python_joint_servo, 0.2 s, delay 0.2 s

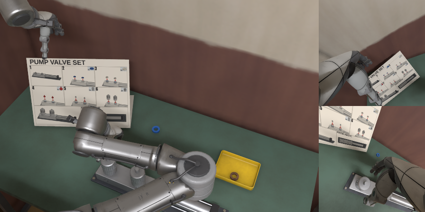R joints 62 72 -61 143 68 -95 108, 494 -237 184, -27 13 -96, 86 -41 -30, 76, tips 11 5 134, 26 97 136, 7 97 136, -11 44 71. L joints 113 33 -68 62 -102 88 -127, 695 -45 480, 0 0 -100, -100 0 0, 104, tips 9 10 133, 25 -112 135, 6 -113 135, -11 -113 131. Torso joints 728. Camera -149 -529 1227, 64 10 -76, 15 -99 -1
right.servo_j([1.087, 1.254, -1.058, 2.488, 1.189, -1.665, 1.887])
right.gripper.move(0.076)
right.move_thumb(0.011, 0.005, 0.134)
right.move_index(0.026, 0.097, 0.136)
right.move_middle(0.007, 0.097, 0.136)
right.move_ring(-0.011, 0.044, 0.071)
left.servo_j([1.966, 0.574, -1.192, 1.076, -1.773, 1.541, -2.222])
left.gripper.move(0.104)
left.move_thumb(0.009, 0.010, 0.133)
left.move_index(0.025, -0.112, 0.135)
left.move_middle(0.006, -0.113, 0.135)
left.move_ring(-0.011, -0.113, 0.131)
torso.move(0.728)

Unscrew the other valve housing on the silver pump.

right.servo_j([1.043, 1.233, -1.090, 2.482, 1.116, -1.650, 1.891])
right.gripper.move(0.066)
right.move_thumb(0.012, 0.010, 0.134)
right.move_index(0.026, 0.092, 0.136)
right.move_middle(0.007, 0.092, 0.136)
